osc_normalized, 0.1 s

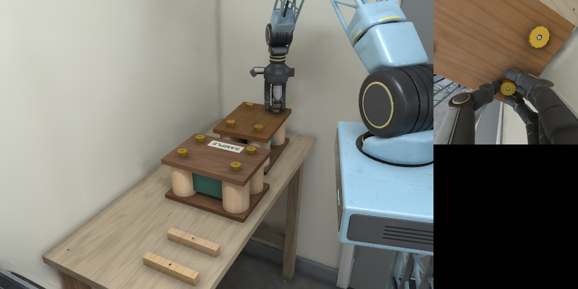R 375 -639 175, 0 1 -100, 21 -98 -1, 29, tips 0 -23 176, 30 6 178, 0 29 179, -30 8 178. Base. Camera 245 782 754, 23 -86 -47, -97 -24 -3

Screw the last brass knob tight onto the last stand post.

[0.003, -0.003, -0.001, 0.002, 0.006, -0.109, 0.87, 0.000, 0.040, -0.024, 0.000, -0.021, -0.012, 0.000, -0.026, -0.010, 0.000, -0.023, -0.011, 0.000, 0.000, 0.000]
